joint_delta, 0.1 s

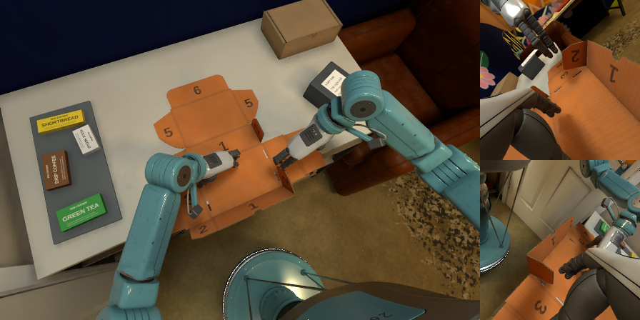R joints 49 29 -38 104 67 -98 -41, 452 -148 870, 2 -22 -97, -2 97 -22, 93, tips 15 -7 124, 21 101 126, 4 101 125. L joints 48 19 -45 84 63 -71 -42, 512 51 792, 3 0 -100, -18 98 -1, 96, tips 15 12 123, 21 -102 125, 4 -106 125. Torso joints 271. Base. Camera 345 125 1454, 25 -20 -95, -43 -90 8

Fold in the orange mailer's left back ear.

R470445499539404559689501t500500500i500500500m500500500 L517558522495535457471500t500500500i500496498m500500500 B500500500
